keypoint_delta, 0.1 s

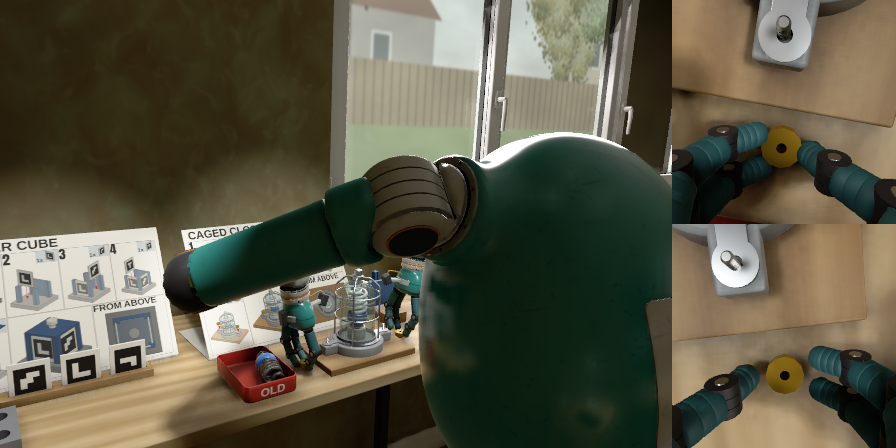R 173 485 1204, -17 98 -10, -49 0 87, 31, tips 0 -25 146, 12 24 146, -12 24 147. L -55 494 1022, 12 98 12, 65 2 -76, 16, tips 0 17 145, 12 -18 147, -12 -15 145. Base. Camera 512, 0 19 98, 100 -3 0

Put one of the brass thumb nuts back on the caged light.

R500500500t500500500i500500500m500501499 L499500500489499510509500487t500493497i500510497m500502499 B500500500
